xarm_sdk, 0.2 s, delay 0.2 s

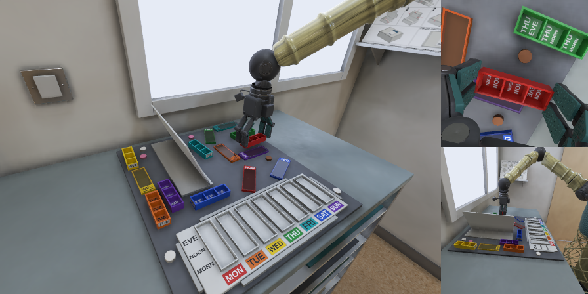R 746 -331 50, 1 1 -100, -23 -97 -1, 95. Base. Camera 447 229 398, 52 -67 -53, -77 -64 4
arm.set_servo_cartesian([745.6, -331.0, 49.6, -179.6, -0.3, -13.4])
arm.set_gripper_position(723)
base.move(0.0, 0.0, 0.0)

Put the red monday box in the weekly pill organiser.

arm.set_servo_cartesian([709.3, -239.0, 67.1, -179.8, -0.3, 7.9])
arm.set_gripper_position(660)
base.move(0.1, 0.0, 0.0)
